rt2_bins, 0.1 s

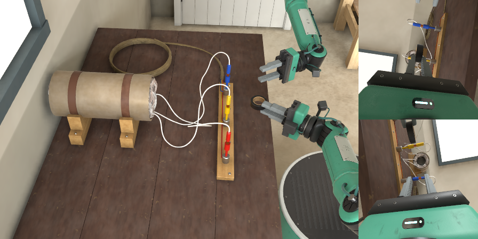R 442 -49 104, 87 50 -2, 1 1 100, 34. L 444 113 103, 87 -49 1, 1 1 -100, 16. Base. Camera 627 1022 968, 6 -70 -72, -100 -8 -1

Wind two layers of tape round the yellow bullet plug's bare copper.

0 139 138 127 128 128 128 176 141 125 129 128 128 128 255 128 128 128
